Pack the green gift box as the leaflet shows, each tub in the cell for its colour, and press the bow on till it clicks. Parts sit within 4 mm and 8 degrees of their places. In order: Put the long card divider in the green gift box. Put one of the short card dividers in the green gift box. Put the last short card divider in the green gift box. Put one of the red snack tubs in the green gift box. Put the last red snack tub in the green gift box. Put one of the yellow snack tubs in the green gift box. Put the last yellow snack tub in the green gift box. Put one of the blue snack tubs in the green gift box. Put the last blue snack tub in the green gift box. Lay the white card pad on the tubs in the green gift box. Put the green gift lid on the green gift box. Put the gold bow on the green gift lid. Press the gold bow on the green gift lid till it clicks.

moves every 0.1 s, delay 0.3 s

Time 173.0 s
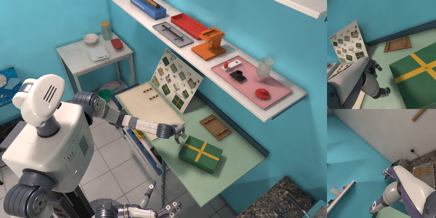C548 R500711336568497574573492432096t515488623i521606624m504606625r487607622l472604602e399778298 L522792457523597502460511409038t516489624i515416626m506456574r490460566l479461559e430771473

L461502522499482493500
L462503522499482493500e463500498
L462503522499483493500e463498498
L462503522499483492500e462497496
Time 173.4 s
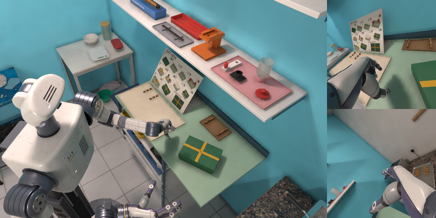C548 R500711336568497574573492432096t515488623i521606624m504606625r487607622l472604602e399778298 L506793468533594506486512402042t516492624i515415626m506456574r490460566l479461560e414772475

L462502522499482492500e462497493
L462503522499482493500e463496490
L462506522499483493500e463494487
L464512521499484493500e464494486
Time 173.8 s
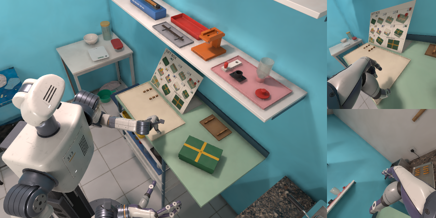C548 R500711336568497574573492432096t515488623i521606624m504606625r487607622l472604602e399778298 L490794477541590514512510401042t516492624i515415626m506456574r490460566l479461560e397772474

L468517519499485494500e469494485
L479521513499490496500e479496488
L490520506500495498500e490498492
L496513502
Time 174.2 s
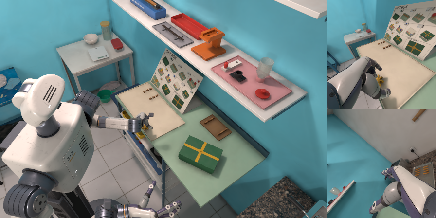C548 R500711336568497574573492432096t515488623i521606624m504606625r487607622l472604602e399778298 L474797487546585523537505407042t516492624i515415626m506456574r490460566l479461560e381770469

hold
hold
hold
L501508499
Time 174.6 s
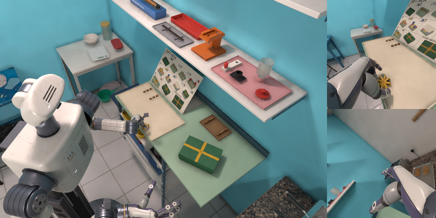C548 R500711336568497574573492432096t515488623i521606624m504606625r487607622l472604602e399778298 L468804491547584527547503412042t516492624i515414626m506456574r490460566l479461560e375768466

L501515500
L500518500
L500516500
L500509500
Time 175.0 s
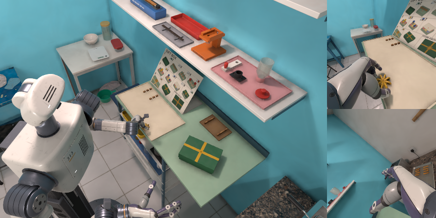C548 R500711336568497574573492432096t515488623i521606624m504606625r487607622l472604602e399778298 L468806491547584527546503411042t516492624i515415626m506456574r490460566l479461560e375769465

L500503500
hold
Lt500495500i500503500
hold
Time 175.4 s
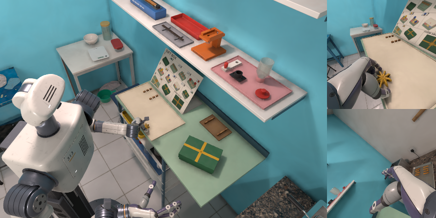C548 R500711336568497574573492432096t515488623i521606624m504606625r487607622l472604602e399778298 L468812491547584527546503411042t516492624i515414626m506456574r490460566l479461560e375769463

Li500503500
Lt500497500i500504500
Lt500497500
Lt500499500i500501500m500500499r500500499l500500499
Lm500500498r500500498l500500498
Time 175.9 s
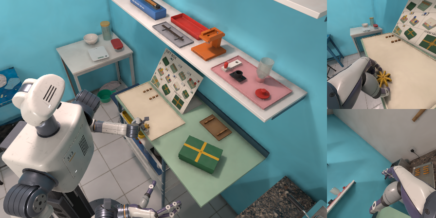C548 R500711336568497574573492432096t515488623i521606624m504606625r487607622l472604602e399778298 L468812491547584527546503411037t516488624i515417626m506456574r490460566l479461560e375769463

hold
Lt500498500i500502500m500500498r500500498
Ll500499499
hold
L500494500e500499504
L501483499e500498506
L507473495500503500500e505499508
L518468489500507500500e513502510
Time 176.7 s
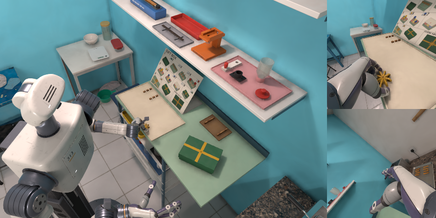C548 R500711336568497574573492432096t515488623i521606624m504606625r487607622l472604602e399778298 L468812491547584527546503411036t515488625i515418626m506456572r490460564l478460558e375769463

L530471482500512500500e522505511
L539479477500515500500e529507511
L543488475500517500500e532507510
L545493474500518500500e533507509
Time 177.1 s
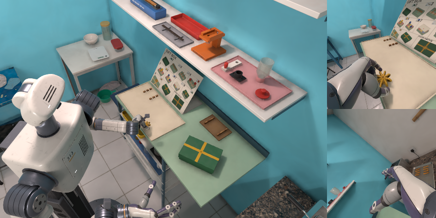C548 R500711336568497574573492432096t515488623i521606624m504606625r487607622l472604602e399778298 L472802489549584525542503409036t515488625i515418626m506456572r490460564l478460557e378769467

L544496474500518500500e533506508
L544496474500517499500e533504507
L544495474499517499500e533503505
L544495473499518500500e534502504
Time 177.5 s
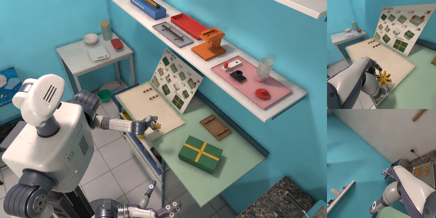C548 R500711336568497574573492432096t515488623i521606624m504606625r487607622l472604602e399778298 L490795478553584513519503402036t515488625i515418626m506456572r490460564l478460557e391772471

L544496473500518500500e534500504
L544496474500518500500e535499502
L544496474500518500500e535498501
L545496473499518500500e535497500
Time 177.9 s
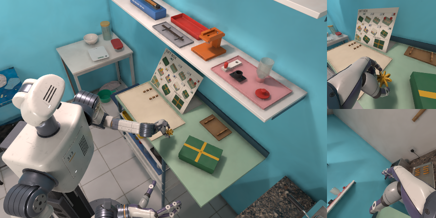C548 R500711336568497574573492432096t515488623i521606624m504606625r487607622l472604602e399778298 L508793466555584499494503400036t515488625i515418626m506456572r490460564l478460557e406774473

L545496474499518499500e535495499
L545495474499518499500e536494498
L543497474500517500500e535493497
L541498475500516500500
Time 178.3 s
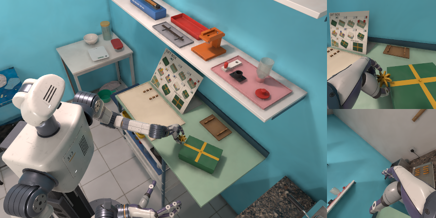C548 R500711336568497574573492432096t515488623i521606624m504606625r487607622l472604602e399778299 L527792453552584485468503405036t515488625i515418626m506456572r490460564l478460557e422773473

L535500480500514500500
L525502485499510499500
L514503491499506499500
L505502496
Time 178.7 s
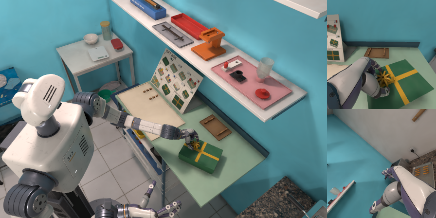C548 R500711336568497574573492432096t515488623i521606624m504606625r487607622l472604602e399778299 L546791442546584472445503416036t515488625i515418626m506456572r490460564l478460557e437770471

hold
hold
hold
L500505500
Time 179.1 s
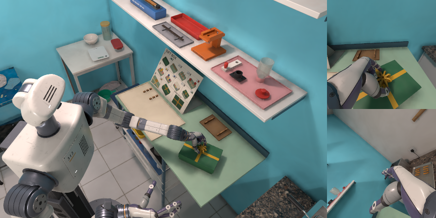C548 R500711336568497574573492432096t515488623i521606624m504606625r487607622l472604602e399778298 L553791437544584467437503422036t515488625i515418626m506456572r490460564l478460557e442769470

L499510500500499500500
L499511500
L499508500
hold
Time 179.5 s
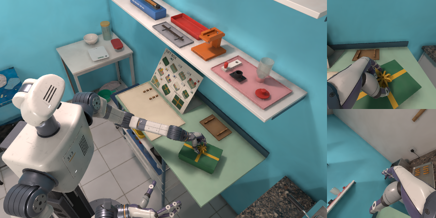C548 R500711336568497574573492432096t515488623i521606624m504606625r487607622l472604602e399778298 L553793437544584467437503422036t515488625i515418626m506456572r490460564l478460557e442769469

L500502500
hold
hold
hold
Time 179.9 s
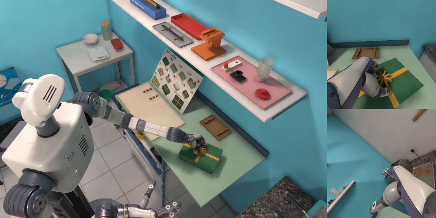C548 R500711336568497574573492432096t515488623i521606624m504606625r487607622l472604602e399778298 L553795437544584467438503422036t515488625i515418626m506456572r490460564l478460557e441770468

hold
Li500501500
L500501500t500499500
Lt500501500i500499500
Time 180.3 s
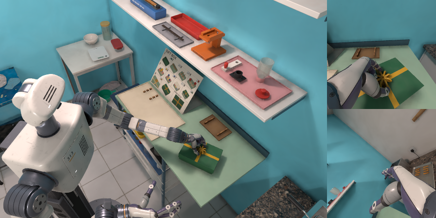C548 R500711336568497574573492432096t515488623i521606624m504606625r487607622l472604602e399778298 L553796437544584467438503422036t515488625i515418626m506456572r490460564l478460557e441770468

Lt500503500i500497500
hold
Lt500503500i500499500m500500501r500500501
Lm500500502l500500501
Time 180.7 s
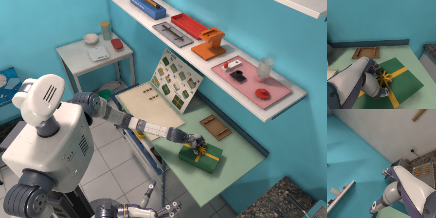C548 R500711336568497574573492432096t515488623i521606624m504606625r487607622l472604602e399778298 L553796437544584467438503422037t515488625i515417626m506456572r490460564l478460557e441770468

Lr500500502
hold
Lm500500501l501500501
Li500499500
L500498500
L503487502l500501501
L506477506e511492507
L512482514
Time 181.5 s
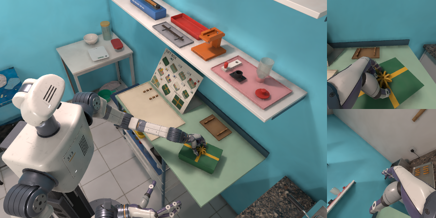C548 R500711336568497574573492432096t515488623i521606624m504606625r487607622l472604602e399778298 L553796437544584467438503422041t515492625i515415626m506456574r490460566l479460559e441770468

L516494520
L513503516
L507506509
L502509504
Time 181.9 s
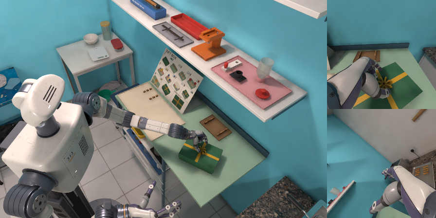C548 R500711336568497574573492432096t515488623i521606624m504606625r487607622l472604602e399778298 L555789440544584468438503422042t515492625i515415626m506456574r490460566l479461560e444768471

L500510501
L499513500501500501500t499499500
L500516499
Lt495499500
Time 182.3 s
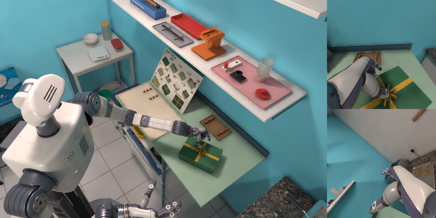C548 R500711336568497574573492432096t515488623i521606624m504606625r487607622l472604602e399778298 L559791445544583467438502422042t516492625i515414626m506456574r490460566l479461560e446766471

L502514499t493499500
Lt492499500
Lt491498500
L501511498t490498500
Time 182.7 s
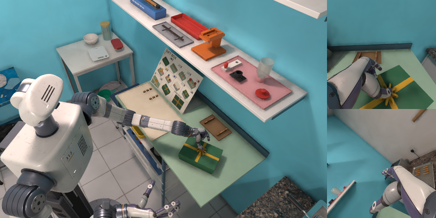C548 R499710336568497574573492432096t515488623i521606624m504606625r487607622l472604602e399778298 L559792445544583467437502422042t521492624i515414626m506456574r490460566l479461560e445767471

L500501496t489498500
L498491494t488498500
L491490486t489499499e498502499
L483495479t497500500e493505496
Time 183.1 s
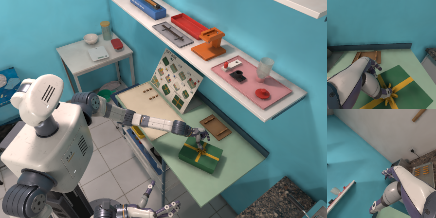C548 R499711336568497574573492432096t515488623i521606624m504606625r487607622l472604602e399778298 L559792445544583466437501422042t519492624i515414626m506456574r490460566l479461560e445766471

L484505482t505501500e491506494
L492512490t506502501e493505495
L498518496t505501500
L501517499
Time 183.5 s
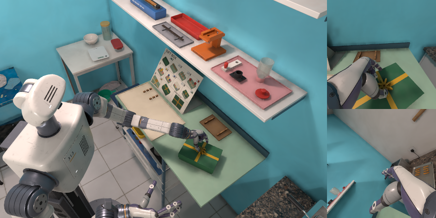C548 R500711336568497574573492432096t515488623i521606624m504606625r487607622l472604602e399779298 L554790439544584468438502422040t509490624i515414626m506456574r490460566l479461560e444768471

L501510501
hold
L499500500
Lt500495500i500503499
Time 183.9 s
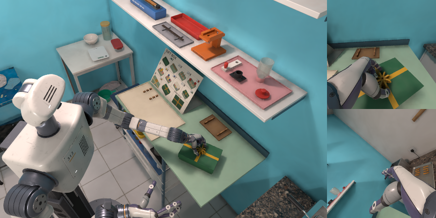C548 R500711336568497574573492432096t515488623i521606624m504606625r487607622l472604602e399778298 L553796437543584468438503422041t515491624i515414626m506456574r490460566l479461560e442770469

hold
Lt500495500i500504500
Lt500502500i500506500
Li500501500
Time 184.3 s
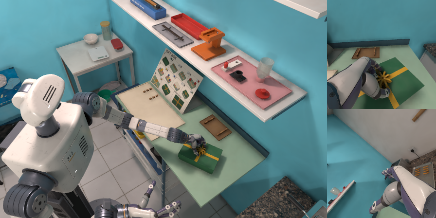C548 R500711336568497574573492432096t515488623i521606624m504606625r487607622l472604602e399778298 L553796437544584468438503422038t515489624i515417625m506456574r490460566l479461560e442770469

Lt500496500i500503500m500500499l500500499
Lt500493500i500505500m500500497r500500497l501500497
L500499500t500493500
L500498500i501506500m500500497r500500497l501500497
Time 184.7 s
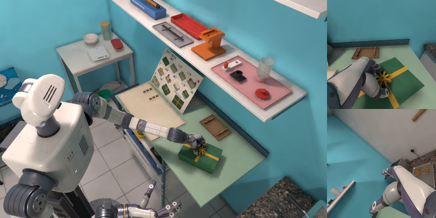C548 R500711336568497574573492432096t515488623i521606624m504606625r487607622l472604602e399778298 L553797437544584468438503422038t515490624i515419625m506456574r490460566l479461560e442770469

L500497500m500500497r500500497l500500498
L500496500m500500497l500499498
Lm500500497r500499498
hold
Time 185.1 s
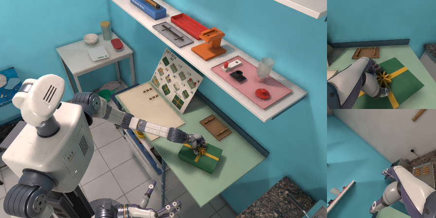C548 R500711336568497574573492432096t515488623i521606624m504606625r487607622l472604602e399778298 L553796437543584468438503422035t515488624i515420626m506456570r490460562l479461556e442770469

Lt501494499r500499498l500499499
hold
hold
L500501500
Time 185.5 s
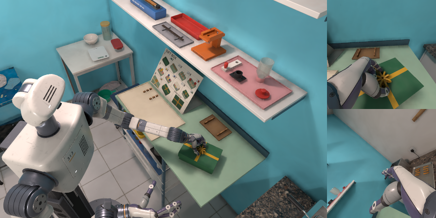C548 R500711336568497574573492432096t515488623i521606624m504606625r487607622l472604602e399778298 L553795437544584468438503422035t514488624i515420626m506456567r490459560l479460555e442770469

L500503500
L500503500
L500502500t501496500i500505499
Lt500499500i500502500
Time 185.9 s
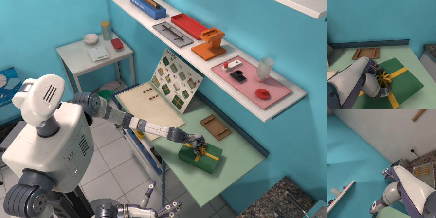C548 R500711336568497574573492432096t515488623i521606624m504606625r487607622l472604602e399778298 L553796437544584468438503422035t515488624i515420626m506456567r490459559l478459554e442770469

Lt500501500i500499500
Lt500503500i500497500
Lt500505500i500495500
Lt500505500i500494500m500500503r500500502l500501502
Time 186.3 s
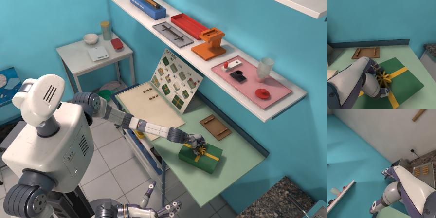C548 R500711336568497574573492432096t515488623i521606624m504606625r487607622l472604602e399778298 L553796437544584468438503422036t515489624i515419626m506456567r490459559l478459554e442770468

Lt500503500i500496500m500500505r500500503l501502503
Lm500500505r500500504
L500498500m500500504l501501502
L500488500r500500502l500500502
L499474500t500505500i500494500r500500502
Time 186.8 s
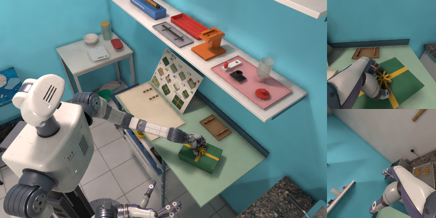C548 R500711336568497574573492432096t515488623i521606624m504606625r487607622l472604602e399778298 L553796437544584468438503422044t515494624i515413625m506456570r490459561l479460556e442770468

L496462500t500512500i500488500m500500501l500500501e508493508
L492455499r500501501l500500501e508491510
L482455499500500500500t500506500r500501501e502493511
L472460499
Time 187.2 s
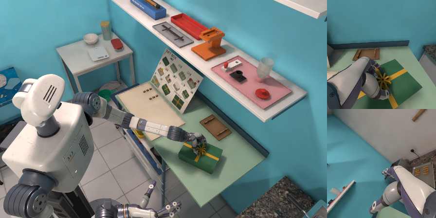C548 R500711336568497574573492432096t515488623i521606624m504606625r487607622l472604602e399778298 L553791437544584468438503422047t515495624i515411626m506457574r490459564l479461558e443769469

L467468499
L466476499
L472483500
L481489500
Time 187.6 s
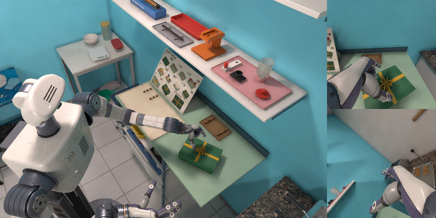C548 R500711336568497574573492432096t515488623i521606624m504606625r487607622l472604602e399778298 L546773437544584468438503422063t515506624i515401625m506457574r490460565l479461559e443766474

L491495499
L497499499
hold
hold
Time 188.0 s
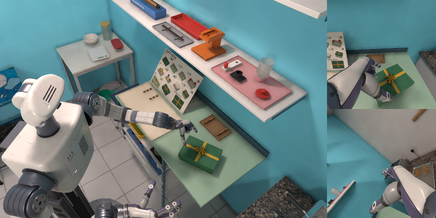C548 R500711336568497574573492432096t515488623i521606624m504606625r487607622l472604602e399778298 L534764437544584468438503422063t515506624i515401625m506457574r490460566l479461559e439766477

hold
hold
hold
hold
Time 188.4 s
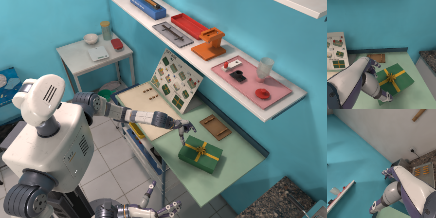C548 R500711336568497574573492432096t515488623i521606624m504606625r487607622l472604602e399778298 L533764437544584468438503422063t515506624i515401625m506457574r490460566l479461559e439766477

hold
hold
hold
hold
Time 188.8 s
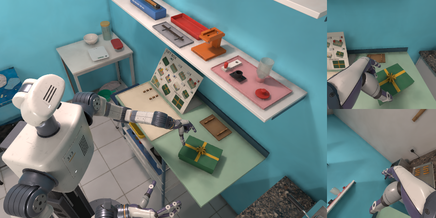C548 R500711336568497574573492432096t515488623i521606624m504606625r487607622l472604602e399778298 L533764437544584468438503422063t515506624i515401625m506457574r490460566l479461559e439766477

done
